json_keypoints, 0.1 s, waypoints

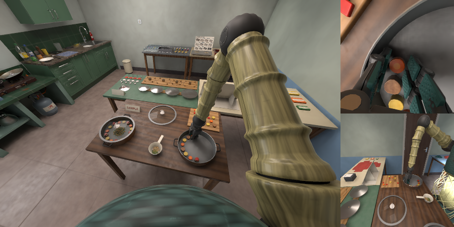R 670 -214 30, 16 1 -99, -97 -18 -16, 32. Camera 133 -4 803, 72 -3 -69, -4 -100 0
{"arm": {"points": [650.7, -215.5, 147.9, 695.7, -209.8, 33.8, 645.2, -219.1, 25.2]}}

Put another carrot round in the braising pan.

{"arm": {"points": [650.0, -216.2, 187.0, 695.6, -210.5, 73.0, 644.4, -220.1, 64.3]}}
